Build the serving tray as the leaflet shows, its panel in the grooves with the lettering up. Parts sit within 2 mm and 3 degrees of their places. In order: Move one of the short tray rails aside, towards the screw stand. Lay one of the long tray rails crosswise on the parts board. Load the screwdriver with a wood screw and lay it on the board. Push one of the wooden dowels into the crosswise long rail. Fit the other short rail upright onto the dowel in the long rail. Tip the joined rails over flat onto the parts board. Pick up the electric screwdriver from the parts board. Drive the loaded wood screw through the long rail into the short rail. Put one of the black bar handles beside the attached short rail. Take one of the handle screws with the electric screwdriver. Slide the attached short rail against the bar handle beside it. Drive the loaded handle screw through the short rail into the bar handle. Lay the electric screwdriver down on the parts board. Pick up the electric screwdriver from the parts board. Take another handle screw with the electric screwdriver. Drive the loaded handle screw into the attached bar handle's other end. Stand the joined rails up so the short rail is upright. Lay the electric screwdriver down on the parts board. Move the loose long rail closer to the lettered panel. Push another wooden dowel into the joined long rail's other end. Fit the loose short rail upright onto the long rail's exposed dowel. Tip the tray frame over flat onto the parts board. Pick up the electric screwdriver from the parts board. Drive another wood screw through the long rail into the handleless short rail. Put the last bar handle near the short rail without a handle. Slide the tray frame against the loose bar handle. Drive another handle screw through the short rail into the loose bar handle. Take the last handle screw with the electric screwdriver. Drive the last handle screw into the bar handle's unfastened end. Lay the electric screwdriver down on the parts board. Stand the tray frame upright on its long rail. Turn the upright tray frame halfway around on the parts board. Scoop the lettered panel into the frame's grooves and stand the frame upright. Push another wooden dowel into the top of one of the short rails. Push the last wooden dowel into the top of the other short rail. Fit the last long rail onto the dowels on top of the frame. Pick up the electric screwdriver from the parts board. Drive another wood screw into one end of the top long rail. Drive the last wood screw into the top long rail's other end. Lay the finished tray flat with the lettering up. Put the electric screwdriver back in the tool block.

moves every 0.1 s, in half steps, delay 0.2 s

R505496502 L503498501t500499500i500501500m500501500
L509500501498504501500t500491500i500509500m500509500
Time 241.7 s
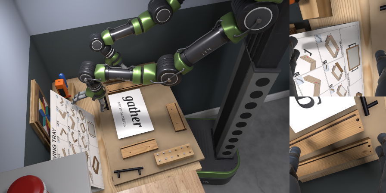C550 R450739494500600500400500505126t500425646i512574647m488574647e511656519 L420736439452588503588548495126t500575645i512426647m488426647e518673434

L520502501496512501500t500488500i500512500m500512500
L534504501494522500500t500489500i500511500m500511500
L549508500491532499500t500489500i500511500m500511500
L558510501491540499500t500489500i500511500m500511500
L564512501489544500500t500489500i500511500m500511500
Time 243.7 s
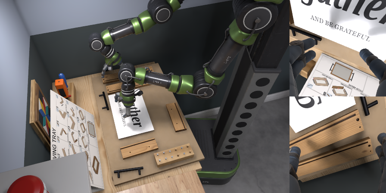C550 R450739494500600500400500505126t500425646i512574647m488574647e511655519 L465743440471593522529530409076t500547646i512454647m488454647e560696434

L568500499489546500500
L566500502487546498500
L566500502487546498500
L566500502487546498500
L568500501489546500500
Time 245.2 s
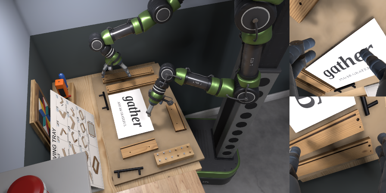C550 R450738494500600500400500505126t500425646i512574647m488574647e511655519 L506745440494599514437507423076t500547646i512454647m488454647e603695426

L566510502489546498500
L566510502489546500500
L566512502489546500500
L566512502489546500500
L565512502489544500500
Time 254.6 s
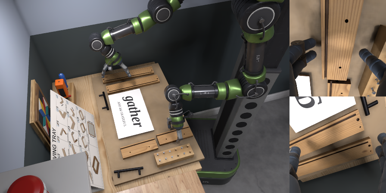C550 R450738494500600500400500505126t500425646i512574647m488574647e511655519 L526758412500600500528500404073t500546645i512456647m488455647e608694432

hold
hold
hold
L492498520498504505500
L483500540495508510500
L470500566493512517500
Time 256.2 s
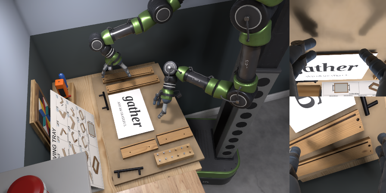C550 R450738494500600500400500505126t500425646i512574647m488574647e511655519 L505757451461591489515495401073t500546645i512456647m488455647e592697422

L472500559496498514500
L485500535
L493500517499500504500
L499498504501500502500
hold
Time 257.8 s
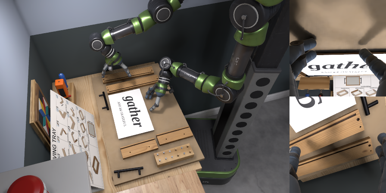C550 R451738495500600500400500505126t500425646i512574647m488574647e511654519 L496763463452587488516495401073t500546645i512457644m488455647e583698430

L470514487
L477508489i500498504
L487496492
L494480496i500498504
L501466497i500499503
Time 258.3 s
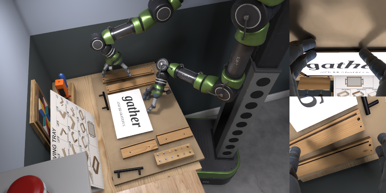C550 R450738495500600500400500505126t500425646i512574647m488574647e510654519 L492763461452587489515496401074t500546645i512455645m488455647e581698431

L504456501
L509462501i500502499
hold
Li500501498
hold
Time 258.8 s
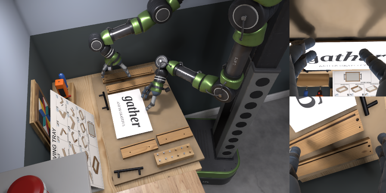C550 R450739494500600500400500505126t500425646i512574647m488574647e511655519 L492757461452587486517494402074t500546645i512455648m488455647e582698431

hold
hold
hold
L503502503503494501500
L503506503504490505500
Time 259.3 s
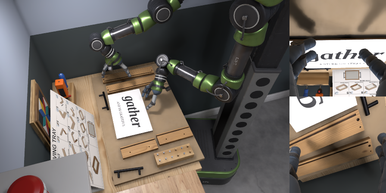C550 R450739494500600500400500505126t500425646i512574647m488574647e511655519 L492756461452587486517493402074t500546645i512455647m488455647e582698431

L504510505506486506500
L504512505509484507500
L505512507509482507500
L505512507509482507500
L505512507508484506500
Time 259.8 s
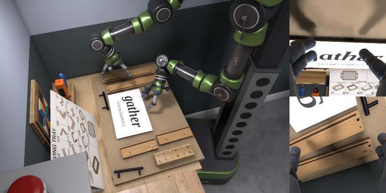C550 R450739495500600500400500505126t500425646i512574647m488574647e511655519 L492758461450586485525498403074t500546645i512455647m488455647e581698431

L504512505508484506500
L504516505508484506500
L503522503506486506500
L496520501
L489516498503496501500
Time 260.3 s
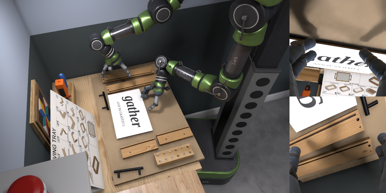C550 R450739495500600500400500505126t500425646i512574647m488574647e511655519 L493762462448584484537505407074t500546645i512455647m488455647e580698432

L482506496
L479502495
L479500495
L480500492
L487498494
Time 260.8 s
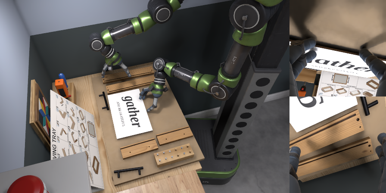C550 R450739495500600500400500505126t500425646i512574647m488574647e511655519 L489764462448584484539507408074t500546645i512455647m488455647e577698434

hold
hold
hold
hold
Li500501500
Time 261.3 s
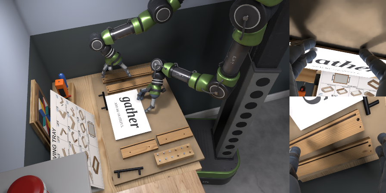C550 R450739495500600500400500505126t500425646i512574647m488574647e511655519 L487764461448584484538507408074t500546645i512455646m488455647e577698434

hold
R504500501499496503500t500508500i500492500m500492500 L504492501
R503502501498490505500t500512500i500488500m500488500 L510480503
R500506500496480508500t500511500i500489500m500489500 L511464502501500502500
R498508501497470510500t500510499i500490499m500490499 L509448497501502504500
R498512501496462512500t500511500i500489500m500489500 L503446480505508507500
R497514499495458515500t500511500i500489500m500489500 L498456452508514512500
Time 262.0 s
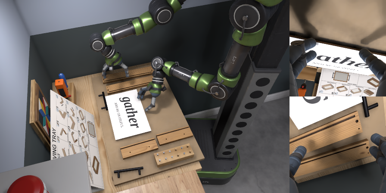C550 R449740494497600498400497496105t500438646i512560647m488560647e513657519 L488759461447584485538507408073t500546645i512456646m488455647e578698433

R496516499495456517500t500511500i500489500m500489500 L499468437511516513500
R496516501495454517500t500509500i500493500m500493500 L508478438513514508500
R496516501497454516500t500502500i500498500m500498500 L512484457511508502500
R497516503497454516500t500507500i500494500m500494500 L511492477
R497516503497456516500t500521498i500483499m500483499
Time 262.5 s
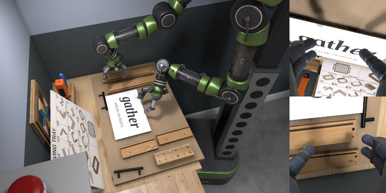C550 R447743494487599492408485463079t500452646i512547647m488547647e518664519 L489752451442581497529517406073t500546645i512456646m488455647e590698426

R496516506498456518500t500507500i500495500m500495500
R498516507500456517500t500495500i500504500m500504500
R501516508502454516500
R501514510503454516500
R505514513505454515500
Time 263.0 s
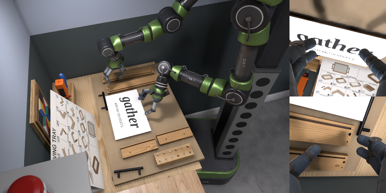C550 R446747495480597486425476439070t500456646i512544647m488544647e525671520 L489752450442581497529517406073t500546645i512456646m488455647e591697425

R509514518507456514500
R514514522511456513500
R524512525514456510500
R533508528518456504500
R544504529521458499500
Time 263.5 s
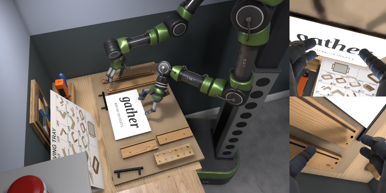C550 R448750498476596484451474417075t500453646i512546647m488546647e533679522 L489752450442581497529517406073t500546645i512456646m488455647e591697425

R552500526521458494500
R559500522521460493500
R564498518519458489500
R566498513519458487500
R566496506516456486500
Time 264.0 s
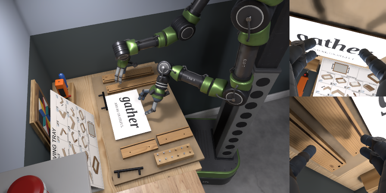C550 R459750504484598492481489402075t500453646i512546647m488546647e544686524 L489752450442581497529517406073t500546645i512456646m488455647e591697425

R565498502514456486500
R563498499510456488500
R563498497509456488500
R557498494507458489500
R549498495505464490500
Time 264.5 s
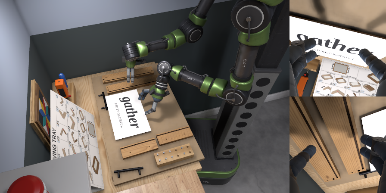C550 R473750504495600498512498401075t500453646i512546647m488546647e554691525 L489752450442581497529517406073t500546645i512456646m488455647e591697425

R539498497504472492500
R527500497502482495500
hold
R506500500501496497500
hold
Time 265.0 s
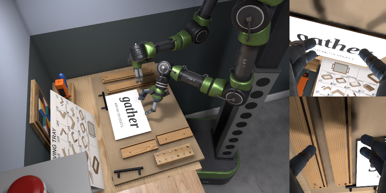C550 R479750503499600500528500404075t500453646i512546647m488546647e560693527 L489752450442581497529517406073t500546645i512456646m488455647e591697425

R503498501
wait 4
R504498501
hold
hold
hold
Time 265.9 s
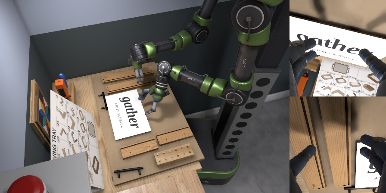C550 R479750503500600500528500404075t500453646i512546647m488546647e560693527 L489752450442581497529517406073t500546645i512456646m488455647e591697425

R500518500
R499536498t500507500i500495500m500495500
R497556499t500502500i500498500m500498500
R497562499499500503500t500511499i500492500m500492500
R500558500t500498500i500500499m500500499
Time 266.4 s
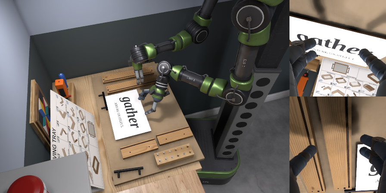C550 R479755503500600500528500404069t500457646i512544647m488544647e560693527 L489752450442581497529517406073t500546645i512456646m488455647e591697425

R502546499i500501500m500501500
R502528499
R502514499
hold
hold
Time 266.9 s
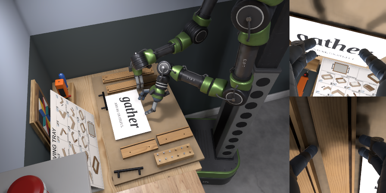C550 R479764503500600500528500404071t500455646i512543647m488543647e559693526 L489752450442581497529517406073t500546645i512456646m488455647e591697425

hold
Rt500504500i500496500m500496500
Rt500512500i500488500m500488500
hold
Rt500504500i500497500m500497500
Rt500516496i500489498m500489498
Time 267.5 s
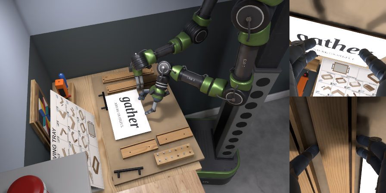C550 R479764503499600500528500404057t500462646i512536647m488536647e559693526 L489752450442581497529517406073t500546645i512456646m488455647e591697425

Rt500531489i500477494m500477494
Rt500540483i500468490m500469490
Rt500537485m500468491
Rt500538484i500465489m500465489
hold
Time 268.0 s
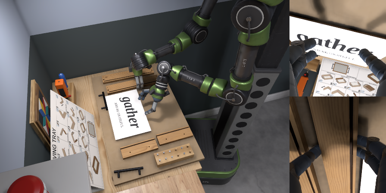C550 R479764503499600500528500404053t500466644i512536647m488536647e559693526 L489752450442581497529517406073t500546645i512456646m488455647e591698425

hold
hold
hold
hold
hold
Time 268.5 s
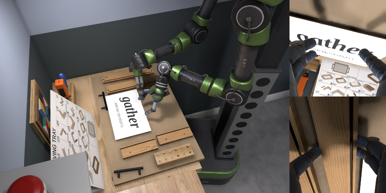C550 R479764503499600500528500404053t500466644i512536647m488536647e559693526 L489752450442581497529517406073t500546645i512456646m488455647e591697425

hold
hold
hold
hold
hold
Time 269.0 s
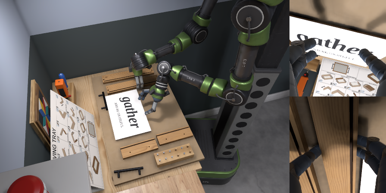C550 R479764503499600500528500404053t500466644i512536647m488536647e559693526 L489752450442581497529517406073t500546645i512456646m488455647e591697425

hold
hold
R503474501 L507492483504504501500
R504452501500498500500 L510486462509506501500
R513440495500488500500 L510474443515510501500
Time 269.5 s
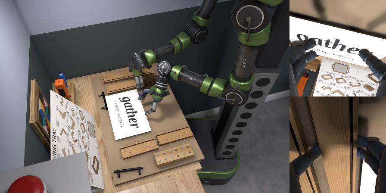C550 R479763503499600500528500404053t500466644i512536647m488536647e559693526 L489752450442581498529518406073t500546645i512456646m488455647e591697425

R528444488500476500500 L508464438518510502500
R540464481500464500500 L505464454513512502500
R545484478500456500500 L506470475506510500500
R547498477500452500500 L504482492
R547502477500452500500
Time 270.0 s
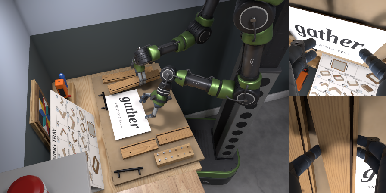C550 R484754500500600500544500410053t500466644i512536647m488536647e566695529 L490746440442581510521527406073t500546645i512456646m488455647e601696425

R549502476500452500500
R549502476500452500500
R549502476501452502500
R551502476501452502500
R551502476498452501500
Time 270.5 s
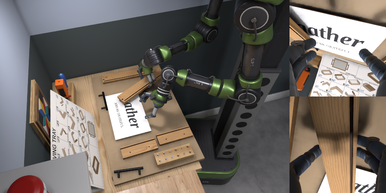C550 R493755495500600500572500431053t500466644i512536647m488536647e576697533 L490745440443581511521527406073t500546645i512456646m488455647e601696425

R549502476498452501500
R549504476498452501500
R549504476500452500500
R549502476500452500500t500538486
R549502476500452500500
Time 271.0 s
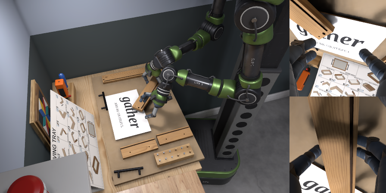C550 R503756490500600500591500459053t500466644i512536647m488536647e585698539 L490745440443581511521527406073t500546645i512456646m488455647e601696425

R549502476498452501500
R551502476498452501500
R551502476498452501500
R549502476500452500500
R549502476500452500500
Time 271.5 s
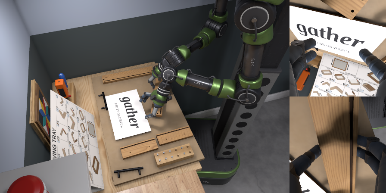C550 R514757484499600500600501496053t500466644i512536647m488536647e591698545 L490745440443581510521527406073t500546645i512456646m488455647e601696425

R547504477500454500500
R542512481497460499500
R534522483497466499500
R522532490
R511538496
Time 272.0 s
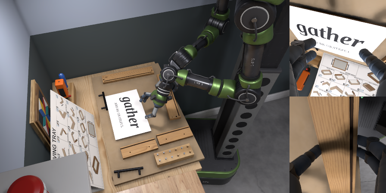C550 R522759480500600500597500524053t500466644i512536647m488536647e595697550 L490745440442581510521527406073t500546645i512456646m488455647e601696425

R504528499500496500500
hold
hold
hold
R503502501t500529491i500473493m500473493
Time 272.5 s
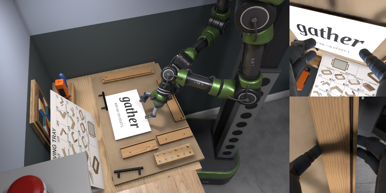C550 R523764480500600500596500528053t500466644i512536647m488536647e595697550 L490745440442581510521527406073t500546645i512456646m488455647e601696425

Rt500510498i500490499m500490499
Rt500499500i500501500m500501500
Rt500498500i500502500m500502500
Rt500498500i500503500m500503500
Rt500497500i500504500m500504500
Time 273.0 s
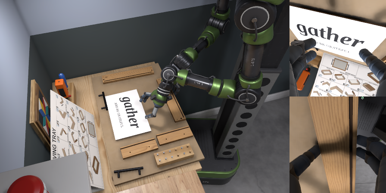C550 R523764480500600500596500528058t500463645i512538647m488538647e595697550 L490745440442581510521527406073t500546645i512456646m488455647e601696425

Rt500491500i500508500m500508500
Rt500491501i500505500m500506500
Rt500494501
Rm500501500
hold
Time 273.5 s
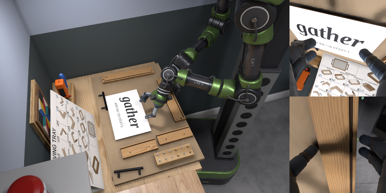C550 R523764480500600500596500529073t500454645i512544647m488545647e595697551 L490745440442581510521527406073t500546645i512456646m488455647e601696425

Rt500501500
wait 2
R502482499
R502466499t500502500i500498500m500497500
R506450498499504503500t500507500i500495500m500495500
R510444499498508505500t500502500i500498500m500498500
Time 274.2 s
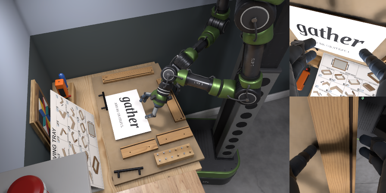C550 R523762480500600500596500529072t500455645i512544647m488544647e595697551 L490745440442581510521527406073t500546645i512456646m488455647e601696425

R516454497496514508500t500509499i500493499m500493499
R520468497497518510500t500498500i500501500m500501500
R520482497497518510500m500501500
R516488497498514507500
R509492497498510505500
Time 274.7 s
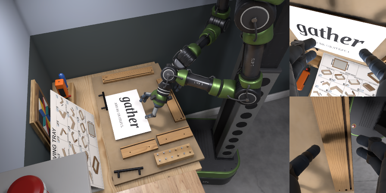C550 R525754479495600498598505521062t500460645i512540646m488540646e596697554 L490745440442581510521527406073t500546645i512456646m488455647e601696425

hold
hold
R503500501500500500500
hold
hold
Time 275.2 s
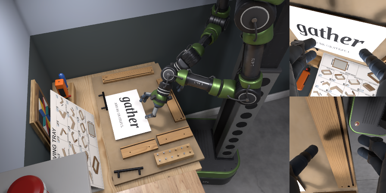C550 R527753479492600498598508515068t500457645i512542647m488542647e596697555 L490745440442581510521527406073t500546645i512456646m488455647e601696425

hold
B500500501
B500500507
B499500518
B498500532
B498501545
B498501556
B497501565
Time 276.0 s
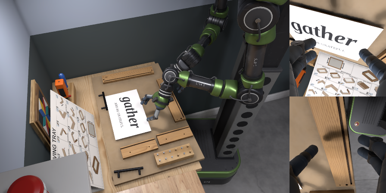C550 R528753473493600497597508524068t500457645i512542647m488542647e591697554 L495745430442581505528527408073t500546645i512456646m488455647e607696424

B496501573
B496501577
B497500579
B497500578
B497501575
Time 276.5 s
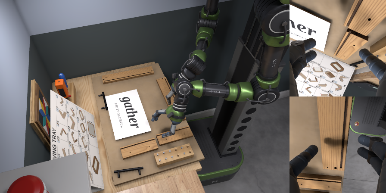C550 R536753453494600495587508548068t500457645i512542647m488542647e575697547 L515745403442581490551527418073t500546645i512456646m488455647e624696427

B497501568
B497501560
B497501550
B498501539
B499500525
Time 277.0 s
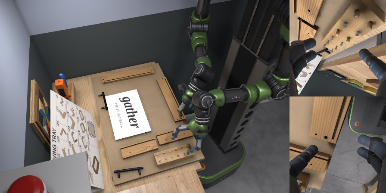C550 R546753438495600494575508566068t500457645i512542647m488542647e563697539 L536745386446581478568527432073t500546645i512456646m488455647e639696433

B500500512
hold
hold
hold
hold
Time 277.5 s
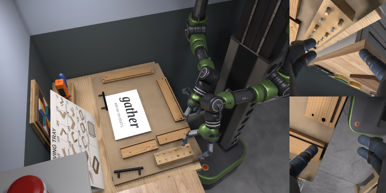C550 R549753434495600494571508570068t500457645i512542647m488542647e561697536 L543745381447581475572527436073t500546645i512456646m488455647e641696434

hold
R491498503498504494500
R479496506493510487500
R463494509490516478500
R453492512487522471500
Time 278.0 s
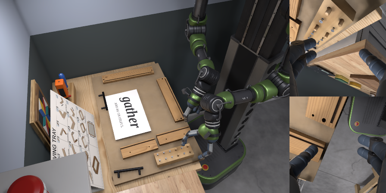C550 R548753434497600493571507570068t500457645i512542647m488542647e561697537 L543745381447581475572527436073t500546645i512456646m488455647e641696434

R446490515486526467500
R441488515483528466500
R440488515483528464500
R440490515483528464500
R441490515483528464500
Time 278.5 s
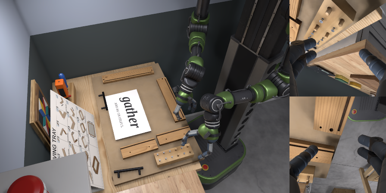C550 R539752436516597483582496557068t500457645i512542647m488542647e567696539 L543745381447581475572527436073t500546645i512456646m488455647e641696434

R441492515483530466500
R444490516483530466500
R444492516483530466500
R444490516483530466500
R443492514483530466500
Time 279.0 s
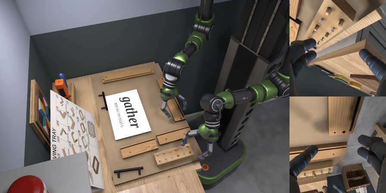C550 R527750439536587466589479540068t500457645i512542647m488542647e572696535 L543745381447581475572527436073t500546645i512456646m488455647e641696434

R444492516484530467500
R446492515484532467500
R446492515484532467500
R448492514483532466500
R448492514483530466500
